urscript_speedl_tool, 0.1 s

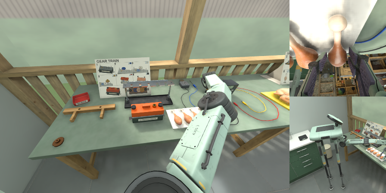R 459 483 393, 15 70 -70, 99 -8 13, 53. Base. Head 18 40. Camera 1320, 0 64 77, 100 0 0

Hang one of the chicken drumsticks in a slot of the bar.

speedl(in_tool([0.002, -0.001, 0.003, -0.03, -0.03, 0.06]), a=5)
rq_move(191)
set_base([0.000, 0.000, 0.00])
set_head([0.00, 0.00])
